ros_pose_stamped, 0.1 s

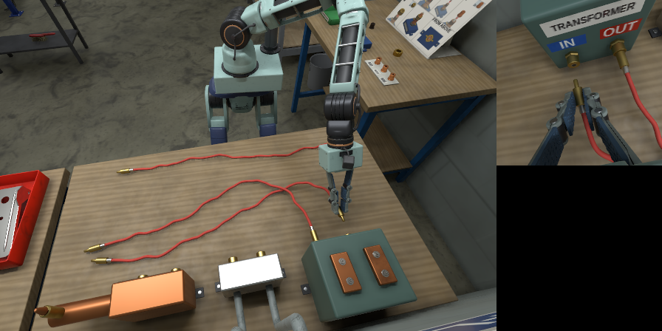R 631 254 941, 55 8 -83, 14 -99 0, 15. Base. Camera 925 -18 1592, -57 3 -82, 7 100 -2
pose: {position: {x: 0.6313, y: 0.2536, z: 0.9410}, orientation: {x: -0.954, y: -0.066, z: -0.290, w: 0.021}}
gripper: {position: 0.0154}
base: {forward: 0.0000, left: 0.0000, turn_left: 0.000}

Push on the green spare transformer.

pose: {position: {x: 0.6460, y: 0.2551, z: 0.9295}, orientation: {x: -0.955, y: -0.056, z: -0.290, w: 0.018}}
gripper: {position: 0.0000}
